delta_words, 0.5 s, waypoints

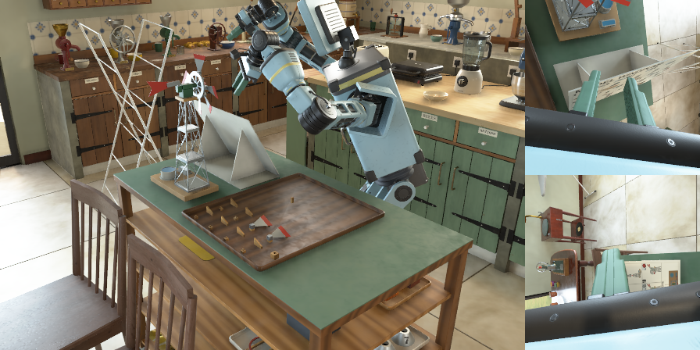R -141 323 2241, -79 61 2, 49 61 62, 0. L -93 434 1783, -49 83 25, -20 -39 90, 31. Base. Camera 1692, 0 40 92, 100 1 0

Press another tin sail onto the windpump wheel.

R right 0 L right 24 down 115 near 168 tipnear 3 ccw 8 tipright 15 B500500500
